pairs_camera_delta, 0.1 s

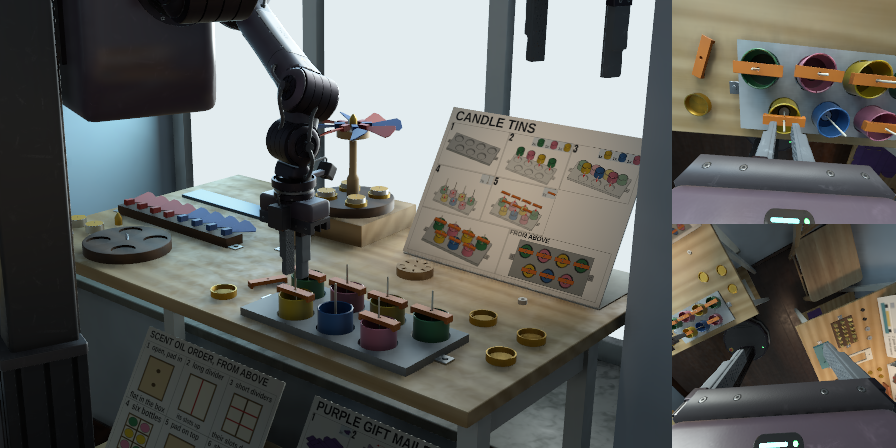R 255 -180 1105, 0 95 31, 48 27 -83, 110. L -65 71 1636, 0 95 31, 75 20 -63, 20. Base. Camera 665, 0 -95 -31

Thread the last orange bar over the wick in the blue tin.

R: position x=+0 y=+0 z=+0 | L: position x=-2 y=-27 z=-2 rotation rx=+0.0 ry=+1.5 rz=+0.5 grip=+6 | base forward=+0 left=+0 turn_left=+0.0
